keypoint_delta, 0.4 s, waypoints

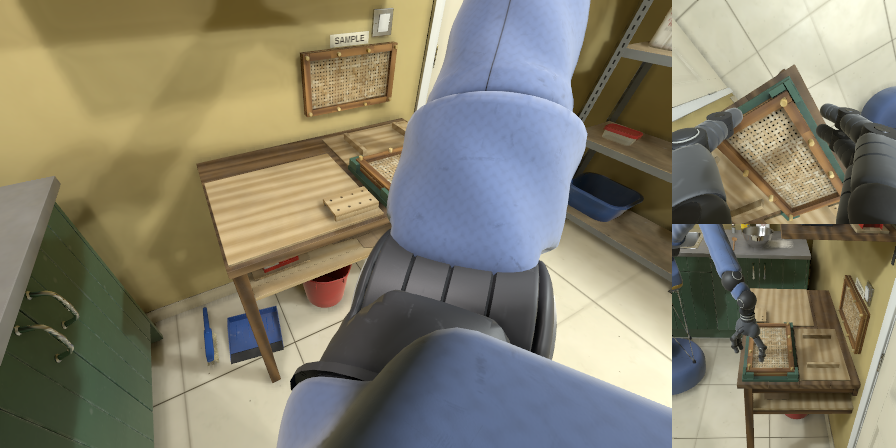R 503 431 912, 0 100 0, -14 0 -99, 102, tips 0 -67 177, 15 57 178, -15 57 178. Base. Head -63 42. Camera 583, 0 67 74, 100 0 0

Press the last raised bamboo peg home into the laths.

R499509501471501469528501531t500515500i500481500m500481500 B500500500
